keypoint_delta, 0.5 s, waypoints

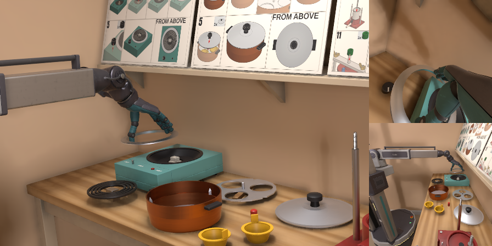R -150 406 1692, 1 100 3, 77 -3 63, 93, tips 14 -8 121, 23 121 110, 4 120 119, -14 123 110, -29 112 91. Base. Camera 520, -2 22 98, 100 8 0

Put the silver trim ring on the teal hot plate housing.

R568516435492499509503500494t501487495i500500499m499515492r500500500l500500500 B500500500
